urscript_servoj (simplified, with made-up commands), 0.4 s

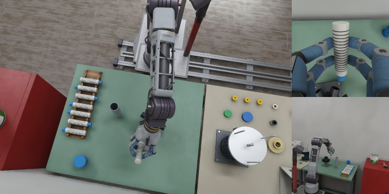R joints -8 9 95 -23 44 112, 926 13 939, 57 -20 -79, -9 -98 18, 17, tips 18 -15 145, 18 18 146, -18 17 146, -18 -16 145. Torso joints 99. Base. Camera 963 46 1804, -30 -5 -95, -17 99 0
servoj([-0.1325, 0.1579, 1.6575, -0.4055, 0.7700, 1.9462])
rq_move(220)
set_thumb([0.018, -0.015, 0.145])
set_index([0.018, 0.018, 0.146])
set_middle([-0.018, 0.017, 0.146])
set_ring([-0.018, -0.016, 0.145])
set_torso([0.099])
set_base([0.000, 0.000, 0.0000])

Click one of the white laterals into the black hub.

servoj([-0.3856, 0.4571, 1.4228, -0.6715, 1.2222, 1.8909])
rq_move(250)
set_thumb([0.018, 0.018, 0.125])
set_index([0.018, -0.030, 0.111])
set_middle([-0.018, -0.030, 0.112])
set_ring([-0.018, 0.029, 0.113])
